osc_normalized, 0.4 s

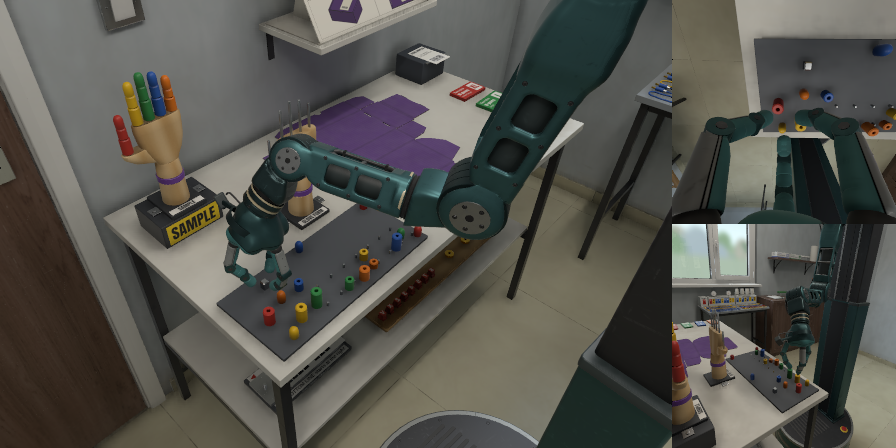R 411 221 116, 0 -1 -100, -40 -92 1, 31, tips 0 -24 153, 21 12 153, -20 12 153. Base. Camera -147 542 790, 57 -49 -66, -66 -75 -1

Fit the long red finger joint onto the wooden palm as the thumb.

[-0.053, 0.042, -0.217, 0.000, 0.000, 0.000, 0.58, 0.000, 0.000, 0.000, 0.000, 0.000, 0.000, 0.000, 0.000, 0.000, 0.000, 0.000, 0.000]
